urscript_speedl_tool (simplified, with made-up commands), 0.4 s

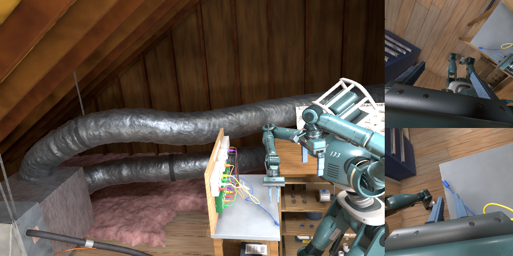R 325 944 1468, -13 81 -57, -97 1 23, 25. L 399 590 1133, 0 100 0, -14 0 99, 110. Base. Camera 1038, -4 32 95, 99 11 0

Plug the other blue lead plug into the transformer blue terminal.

right: speedl(in_tool([0.066, -0.018, 0.148, 0.40, 0.00, -0.55]), a=5)
right: rq_move(198)
left: speedl(in_tool([0.000, 0.000, 0.000, 0.00, 0.00, 0.00]), a=5)
left: rq_move(0)
set_base([0.000, 0.000, 0.000])
